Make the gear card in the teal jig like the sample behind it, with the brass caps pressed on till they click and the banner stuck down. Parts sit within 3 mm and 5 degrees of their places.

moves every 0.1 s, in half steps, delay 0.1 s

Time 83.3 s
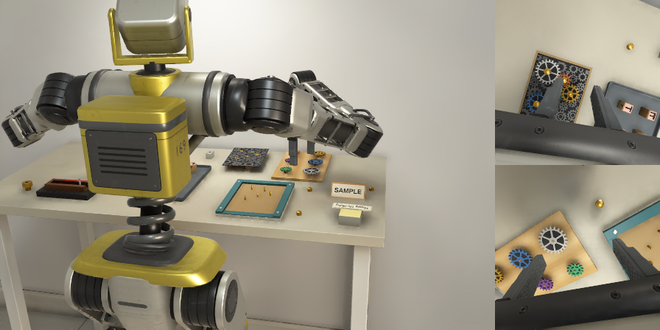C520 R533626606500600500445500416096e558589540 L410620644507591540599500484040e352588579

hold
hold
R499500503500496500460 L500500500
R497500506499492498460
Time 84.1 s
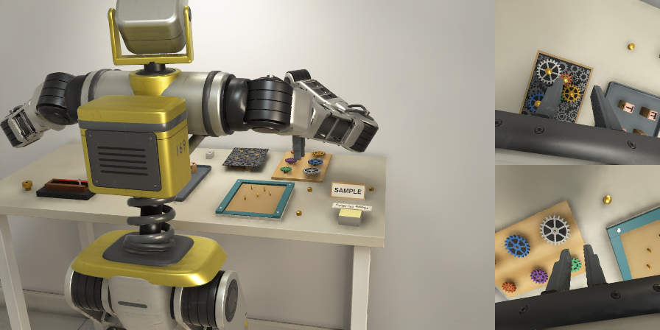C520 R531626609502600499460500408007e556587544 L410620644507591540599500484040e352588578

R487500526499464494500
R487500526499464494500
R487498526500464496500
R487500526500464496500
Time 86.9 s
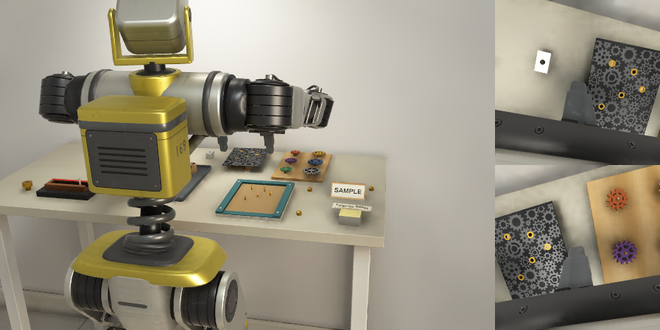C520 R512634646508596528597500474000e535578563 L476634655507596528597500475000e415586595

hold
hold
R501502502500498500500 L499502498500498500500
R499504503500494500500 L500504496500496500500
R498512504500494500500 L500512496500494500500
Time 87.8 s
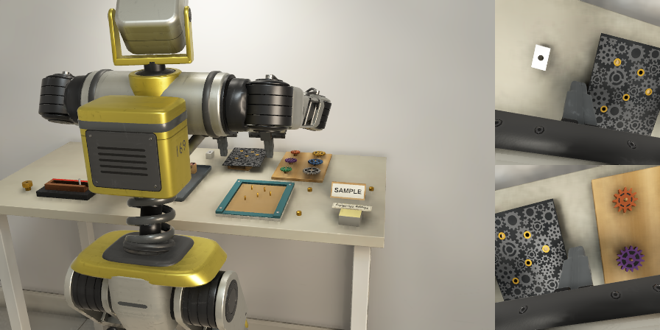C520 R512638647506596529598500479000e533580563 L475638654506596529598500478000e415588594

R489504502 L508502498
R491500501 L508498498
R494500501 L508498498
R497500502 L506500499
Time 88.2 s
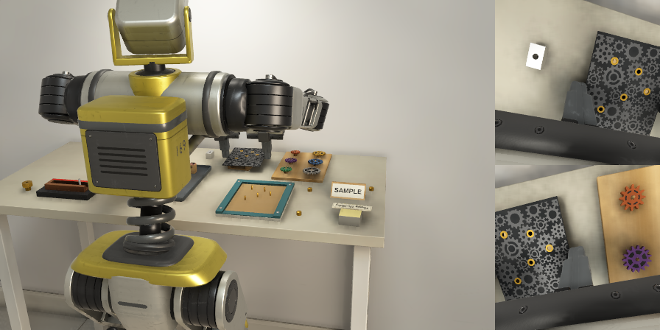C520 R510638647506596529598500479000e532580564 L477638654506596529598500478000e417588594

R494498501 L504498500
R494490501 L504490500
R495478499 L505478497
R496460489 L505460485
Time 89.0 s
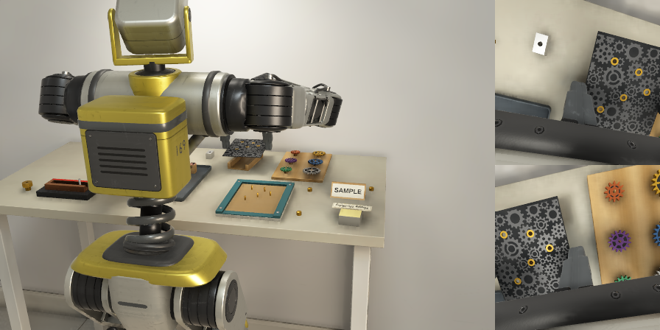C520 R511628639507595529598499478000e539577561 L478628646506595529598501479000e414588595

R502496408 L513498407499502498500
R501500407499500503500 L512500405
R504502407 L513500404
R504500407 L514500406
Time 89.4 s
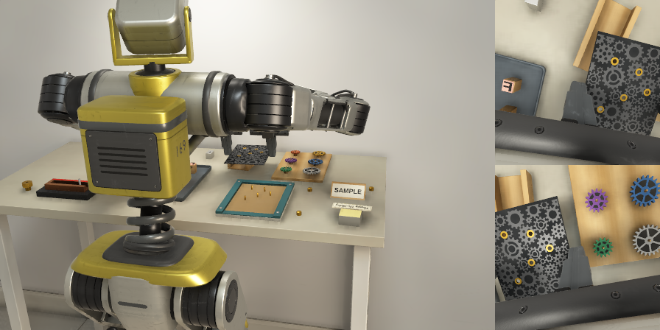C520 R513628620507595529597499478000e554579550 L480628627506595529598501478000e410594592

R503500406 L514500406499502498500
R503500406498502501500 L513498404
R504500407 L513498404e504498500
R504500407499500503500 L513500404499502498500e505476513
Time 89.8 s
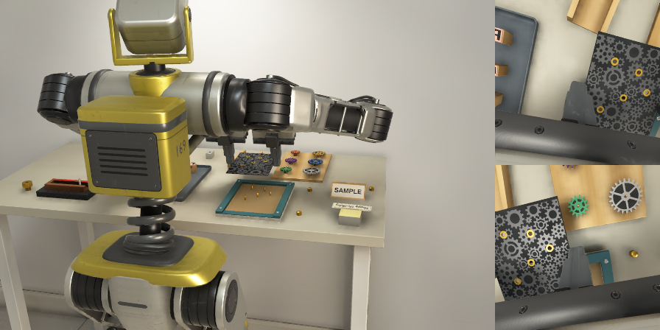C520 R515628600508595529597499476000e564581538 L482628607506595529598501478000e411599589

R502502408 L513500407e510466517
R503506410 L513506407e518466515
R502514416 L512514414496502498500e523466512
R500526433 L511526431e520476507
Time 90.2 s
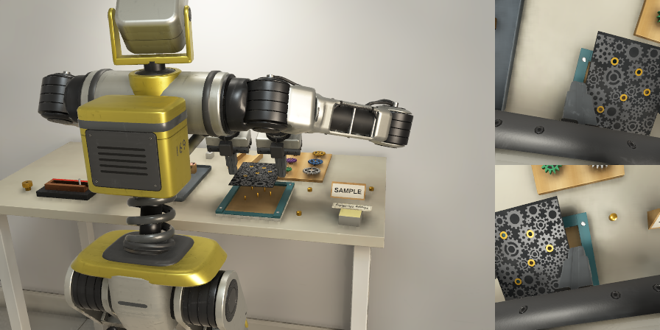C520 R517629581508595529597499476000e571580525 L484629588506595529597501477000e413593592

R498532453 L508532451499502498500e515486503
R496526474 L507526473499502498500e508492502
R495516491 L505516488e503488505
R496508500 Le500492504
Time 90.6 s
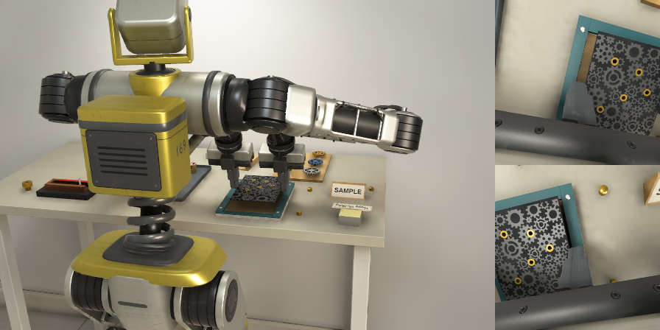C520 R518634572508596528597499476000e574580517 L485634580506596529597501477000e416589593

L503502498
hold
R496498500501500502500
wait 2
R494500501
R491502501 L501500497499502498500
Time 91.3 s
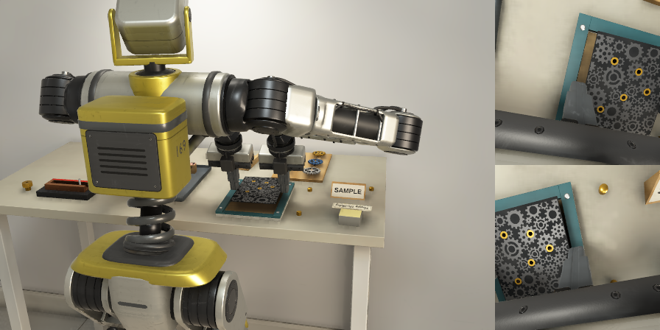C520 R518635572508596528597499476000e574581516 L485635580506596529597501476000e416588594

R489504497501502502500 L499502498
R487504498 L498504497499504498500
R487504498 L498506497
R490506499499500503500 L499506498
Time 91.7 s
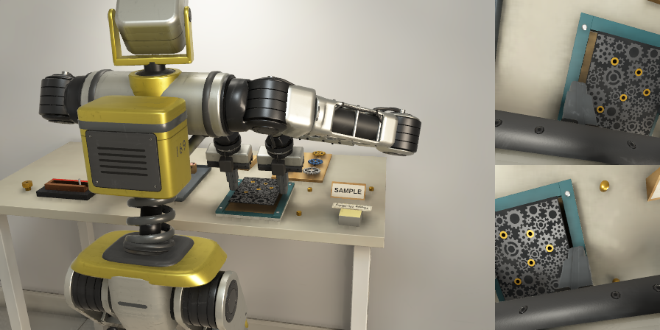C520 R517636572508596528597499475000e573582517 L484636580506596529597501475000e415588594

R493508500 L502508499
R494508501 L503510498
R496508500 L505510497
R496508500 L505506497
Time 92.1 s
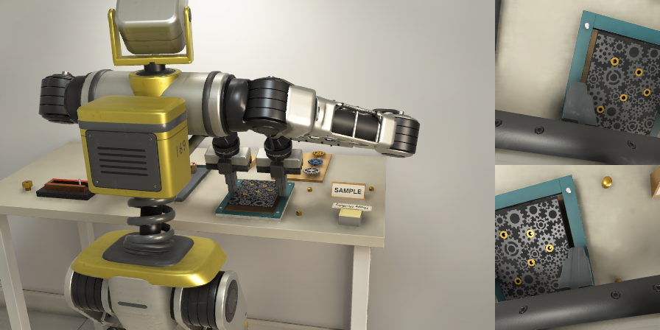C520 R516637571508596528597499474000e573583518 L483637580506596529597501475000e414589594

R496506500 L505504497
hold
hold
R503500498 L494500501
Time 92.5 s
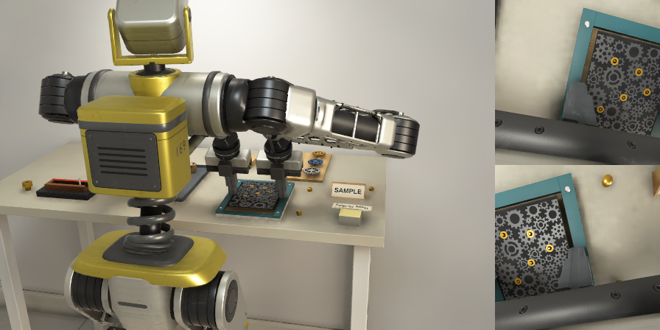C520 R516638571508596528597499474000e573583517 L484638580506596529597501475000e414590594

R513498495 L485498502
R514492496 L486490504
R505482501 L492480507
R504464519502500499500 L492462521500502500500
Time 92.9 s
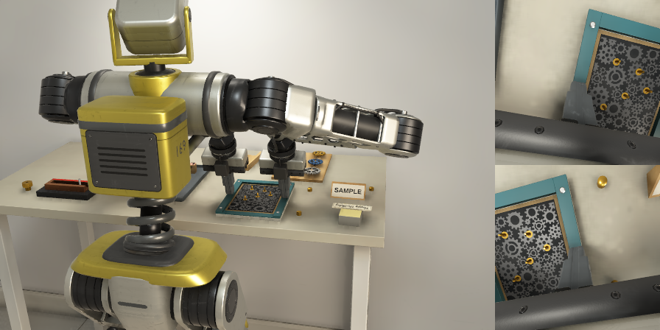C520 R518638571507596528597500475000e574582515 L481638580507596528597500474000e412589595

R508450537503500498500 L482448541502504499500
R512458565506500499500 L469458569503504498500
R515474589506500499540 L459478592504506500527
R518488603508500498540 L456492602504508500500
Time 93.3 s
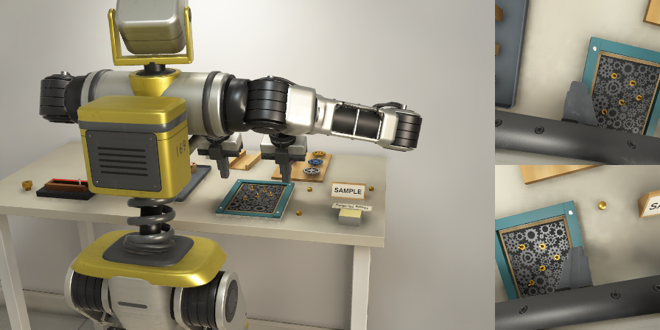C520 R520629579508595531597500475000e573579519 L477629589509595530596500472000e405583598

R521494606510500497540 L456498602503508498500
R520498604510500497516e476500551 L456500602503508498500
R518498605508498498500e475498552 L454500603506508499500
R521500606508498498500e472498551 L454500603506508499500
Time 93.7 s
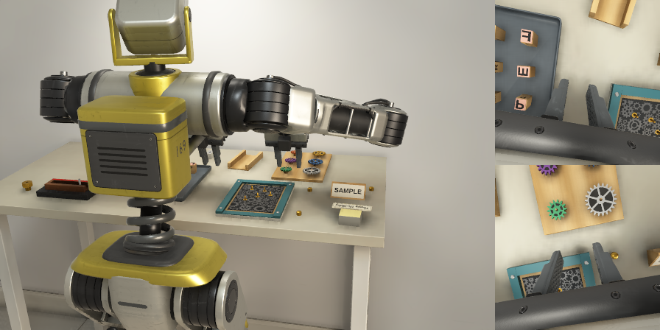C520 R523627601509593536597500475043e569580530 L467628611511594531594500466027e389579599

R521500606511500498500 L454498603505508497500
R521500606511500498500 L456498602505508497500
R521498606510500497500 L456500602504508500500
R521500606510500497500 L456500602503506498500
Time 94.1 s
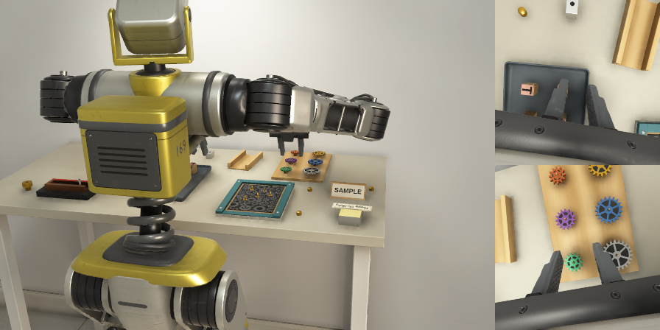C520 R527627625510590541597500475043e561580541 L457627634515593534592500461027e379576598

R520500604510498497500 L456500602505506497500
R518500603510498497500 L455504601506508499500
R518502594510500497500 L458510594506508499500
R514512568508500498500 L468526572503506498500
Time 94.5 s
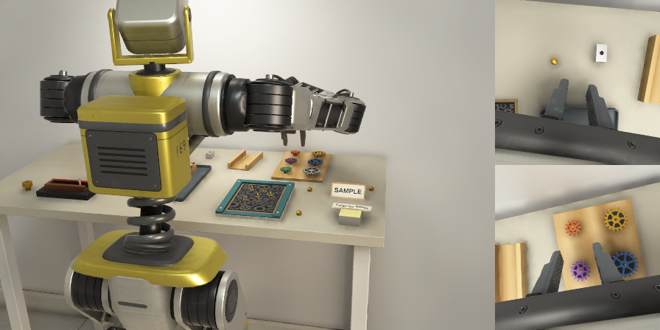C520 R531627647511588547597500476043e550579554 L447628656518592536590500456027e376575597

R507520540 L481540546502504499500
R504520519 L492536521
R501516506502500499500 L499522505
L499512498
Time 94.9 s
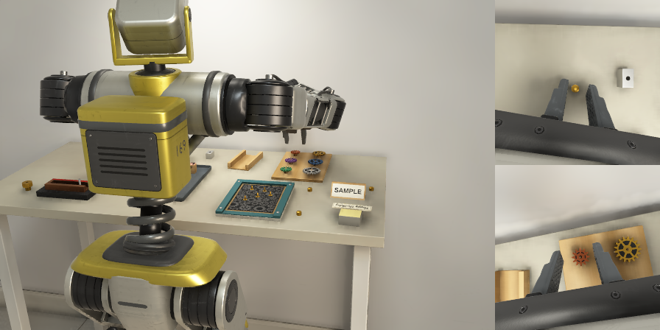C520 R533630658512586549597500476043e541579560 L442634667520591537588500453027e379578597

hold
L500500500
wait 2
R502502499
R501506497500502500500
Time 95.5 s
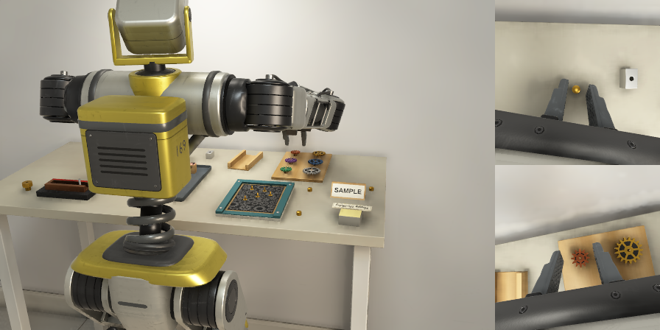C520 R533631658512586550597500476043e541579560 L442636667520591537588500453027e379578597

R501518497
R499530498
R499528498
R500518500
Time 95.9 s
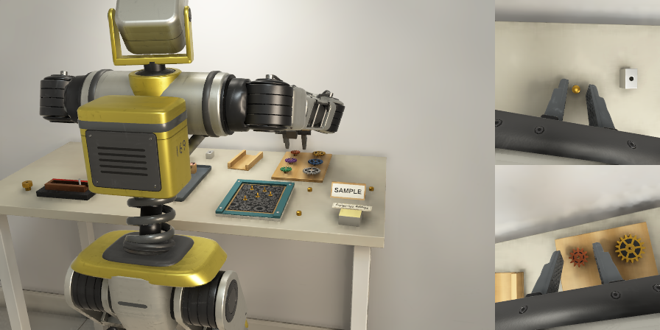C520 R533635657513586550597500475043e540581559 L442636667520591537588500453027e379578597

hold
hold
R500500500500500500481
hold
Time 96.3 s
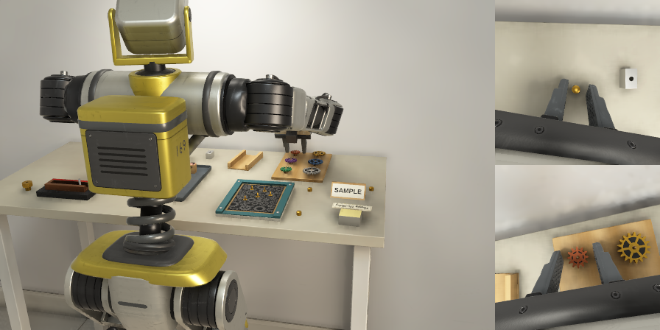C520 R533637657513586550597500475043e540582559 L442636667520591537588500453027e379578597

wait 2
R500500500500500500493
R500494500500500500504
R498482497
R494464485
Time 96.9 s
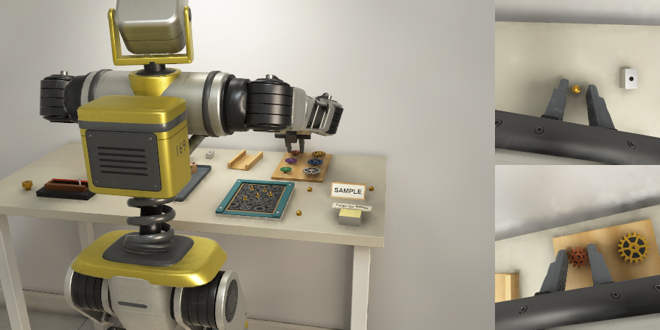C520 R533637657513586550597500475029e540582559 L442636667520591537588500453027e379578597

R488452468500502500500
R477458441500504500500
R469474419500504500500
R464490407498504501500
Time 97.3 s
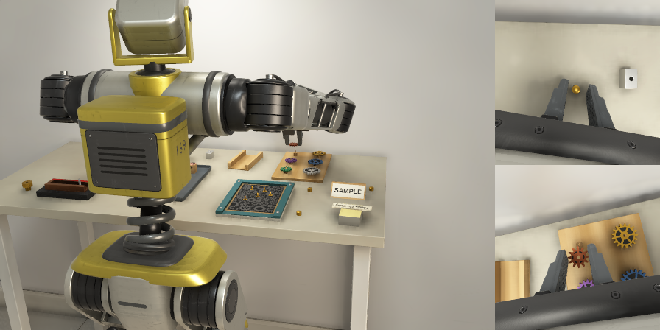C520 R530628650514585550597500474029e548580555 L442636667520591537588500453027e379578597

R462498404498504501500
R459502403498504501500
R461502402498506501500
R461504402
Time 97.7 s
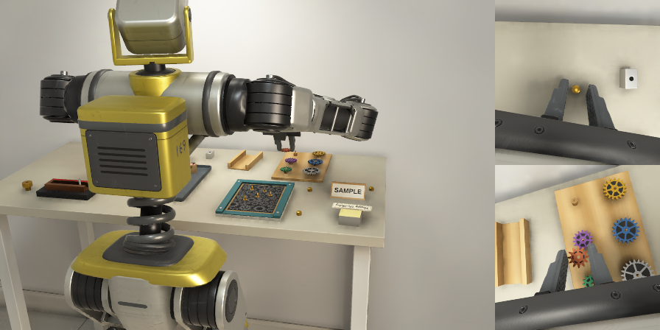C520 R522627629515585550596500471029e558582545 L442636667520591537588500453027e379578597

R461504402500504500500
R459502403499504498500e515506475
R459504403497506499500e509506483
R462508404
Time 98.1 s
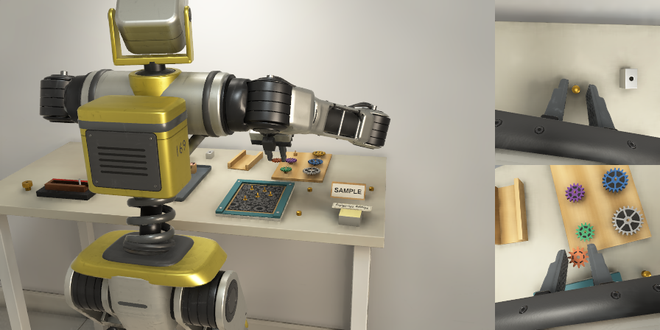C520 R514627608517585550595500468029e563584537 L442636667520591537588500453027e379578597

R464518407498504501500
R472530428
R479540452
R488534475500502500500
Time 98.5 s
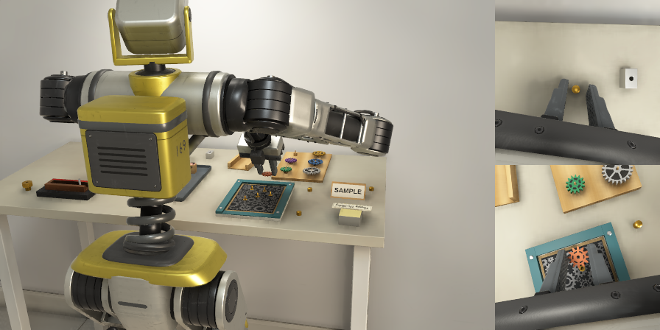C520 R507630589518585549594500465029e563588534 L442636667520591537588500453027e379578597

R497522490
hold
R500504500
hold
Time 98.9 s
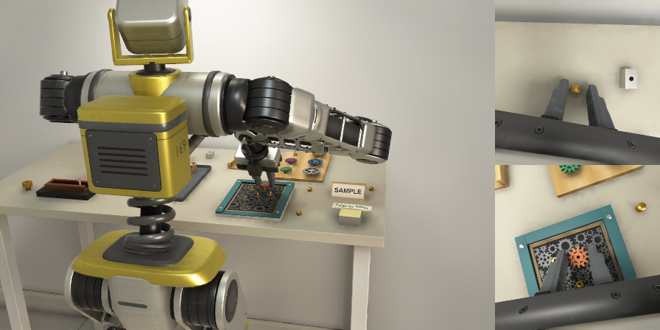C520 R506635586518585549593500465029e563591532 L442636667520591537588500453027e379578597

hold
hold
R498502501500498500500
R498504501500496500500
R498506501
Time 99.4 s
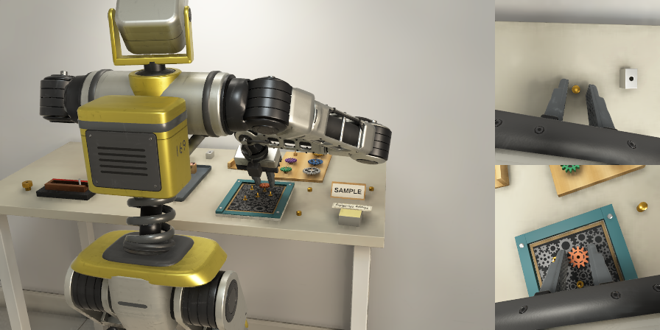C520 R505636586518585549594500465029e562591532 L442636667520591537588500453027e379578597

R500506500
R500506500
R500504500
R500504500
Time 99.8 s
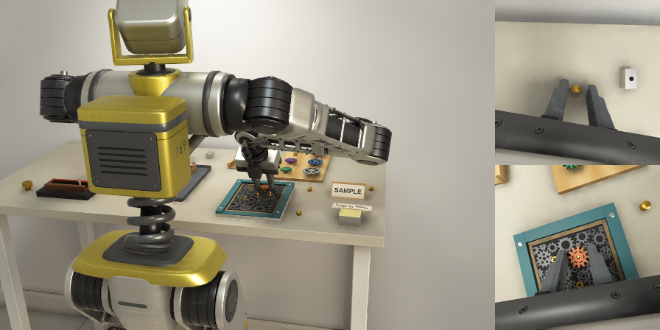C520 R505637586517586549594500466029e563592532 L442636667520591537588500453027e379578597

R500504500
R500506500
R500508500
R500508500
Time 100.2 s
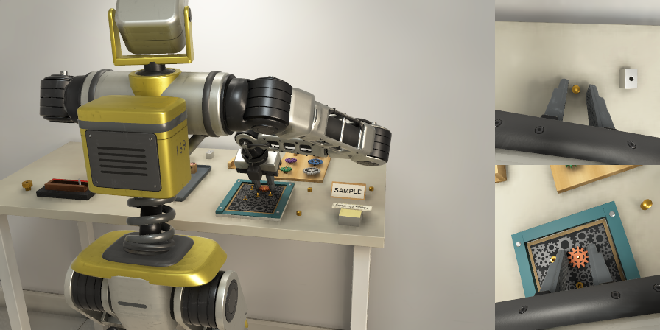C520 R505638586518585549594500466029e562592532 L442636667520591537588500453027e379578597

R500508500
R500506500
R500500500
hold
hold
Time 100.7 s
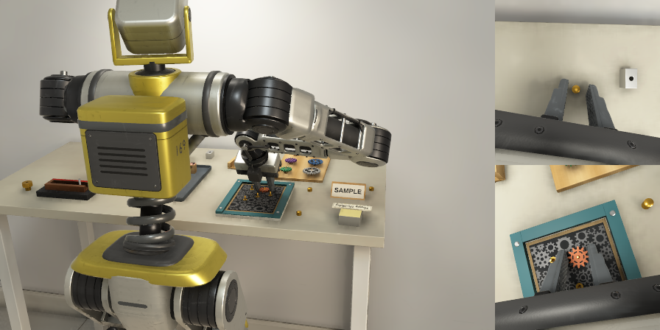C520 R505639586518585549594500466029e562592531 L442636667520591537588500453027e379578597

hold
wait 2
R500500500500500500510
R500500500500500500505
hold
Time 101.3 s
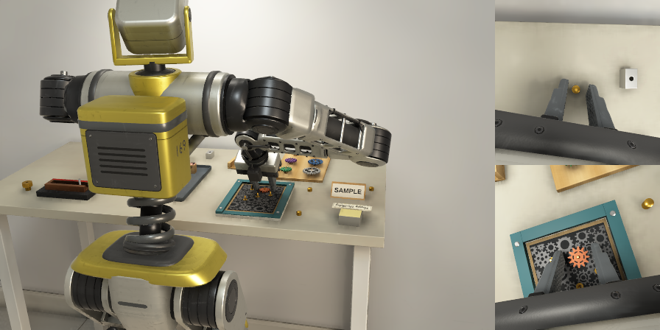C520 R505639586517585549594500466039e562592531 L442636667520591537588500453027e379578597

hold
hold
R500494500
R500486500
R504468511
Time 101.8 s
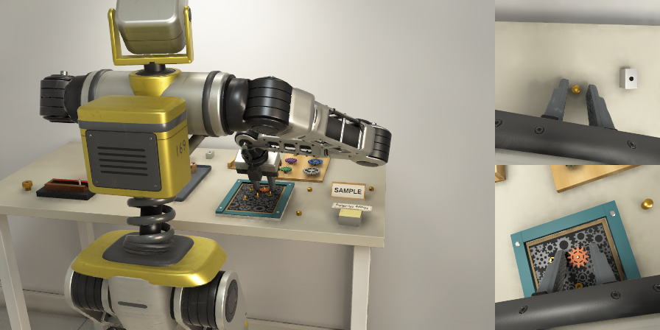C520 R505638586517586549594500466034e562592531 L442636667520591537588500453027e379578597

R512448525498498501500
R528448548
R543464574500498500521
R553480590500496500500
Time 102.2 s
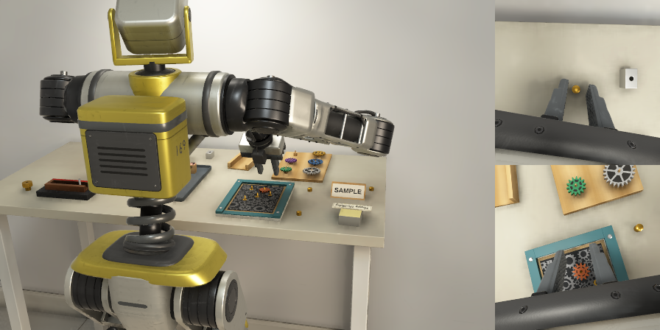C520 R510629594517586548594500467034e564587533 L442636667520591537588500453027e379578597

R557492594497496499500
R560498595498496501500
R560500595500496500500
R564502593500496500500e488482528
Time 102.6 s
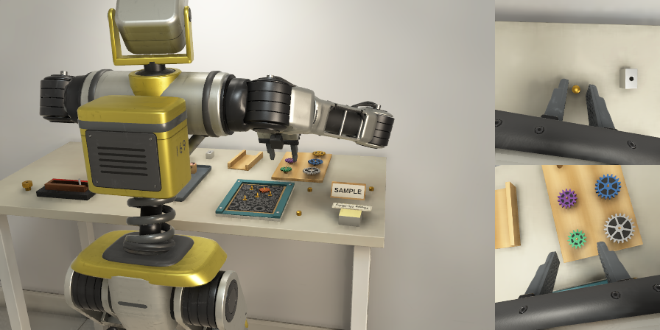C520 R522627615515587547595500470055e564583536 L442636667520591537588500453027e379578597

R565502592498496501500
R567500591500496500500
R568500588500496500500
R568502585500496500500
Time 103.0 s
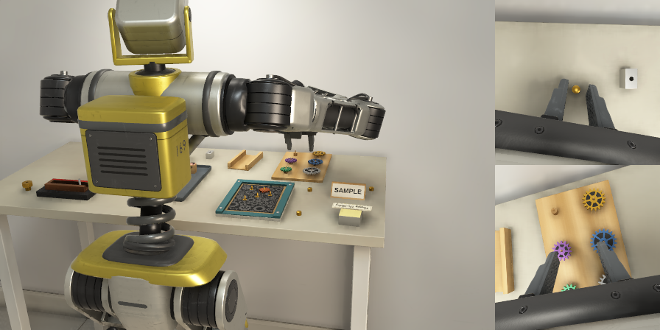C520 R536627635513587547596500473055e560580543 L442636667520591537588500453027e379578597

R568502585500496500500
R557508569499496498500
R541518546
R521522525
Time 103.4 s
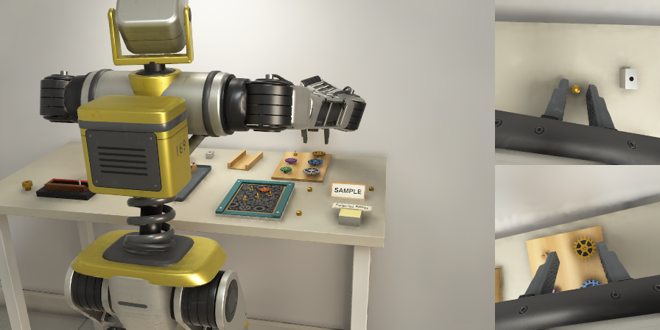C520 R549628651512588546597500475055e551578553 L442636667520591537588500453027e379578597

R508520509
R501514502
R499506498500500500500
R499502498
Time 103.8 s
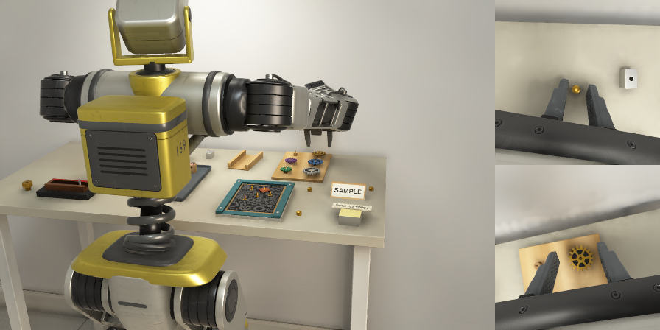C520 R551632653512588547597500475055e548578556 L442636667520591537588500453027e379578597

hold
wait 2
R501502497
R501512497
R501526497500502500500
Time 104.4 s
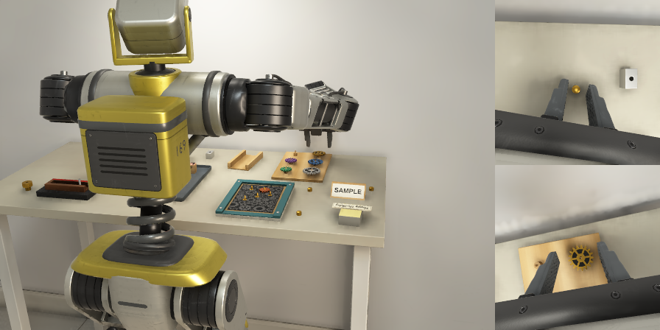C520 R551632653512588547597500475055e548579555 L442636667520591537588500453027e379578597

R499528498
R499522498
R500512500
hold
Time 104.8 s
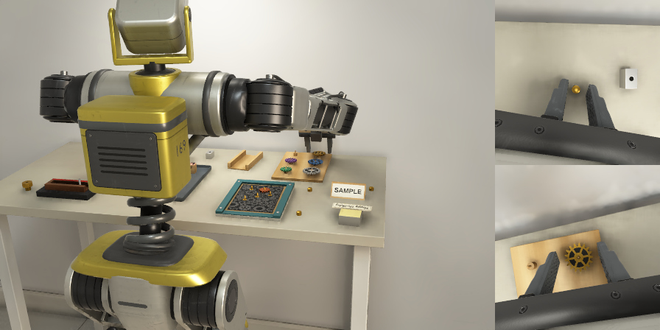C520 R551637652512588546597500474055e547581555 L442636667520591537588500453027e379578597

hold
R500500500500500500480
hold
hold
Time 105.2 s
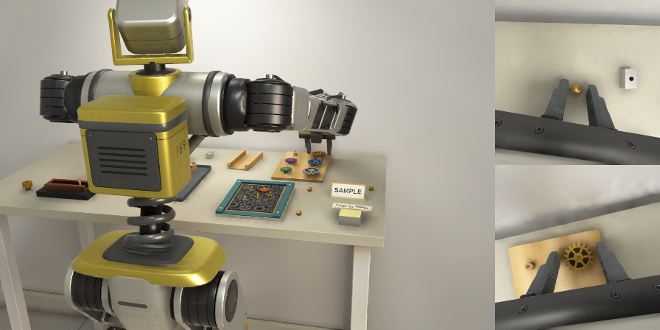C520 R551638652512588546597500474040e547581555 L442636667520591537588500453027e379578597

hold
R500500500500500500493
R500496500500500500504
R499488498
R495470491500496500500
R488454479500490500500
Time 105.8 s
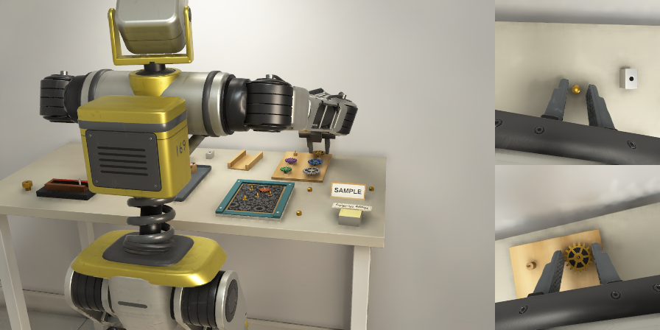C520 R551636652512588546597500474040e547581555 L442636667520591537588500453027e379578597

R476454459500482500500
R460468435500474500500
R451484420500468500500
R446496416499464503500
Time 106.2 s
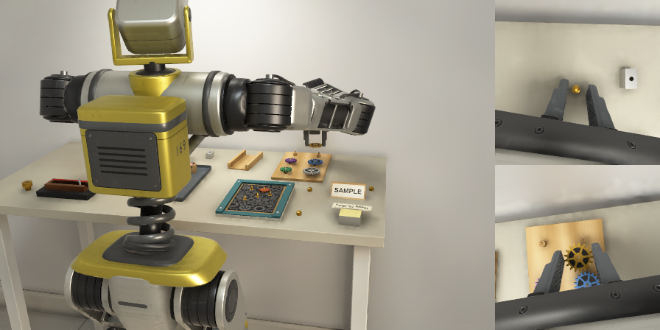C520 R546628643507587548599499487040e558579546 L442636667520591537588500453027e379578597

R445502414498464501500
R445502414498464501500
R447502413498462501500
R446502411498462501500
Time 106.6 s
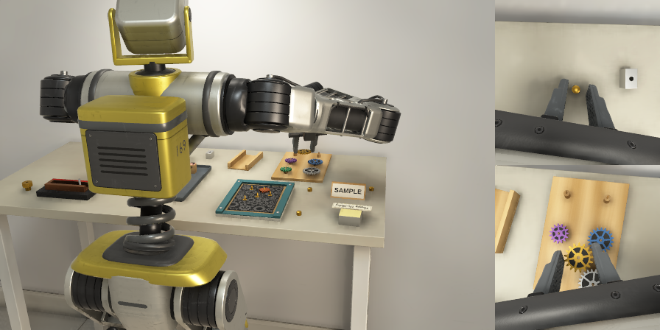C520 R535627625494587548599499513040e567579532 L442636667520591537588500453027e379578597

R446500411498464501500
R445500414498464501500
R445502414499464503500
R446502411499464503500e516484456
